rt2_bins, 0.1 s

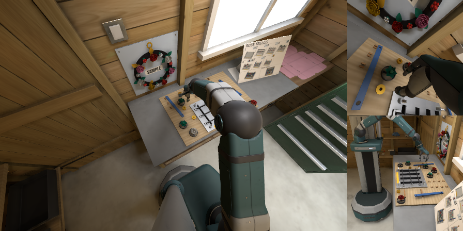R 276 623 908, -2 -13 -99, 31 94 -13, 23, tips 15 20 124, 16 72 125, 6 44 73. Base. Head 63 63. Camera -31 230 1585, 21 41 -89, 89 -45 0

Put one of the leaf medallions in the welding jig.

0 123 135 126 134 117 144 182 128 128 128 128 128 128 128 128 128 128 128 128 128 128
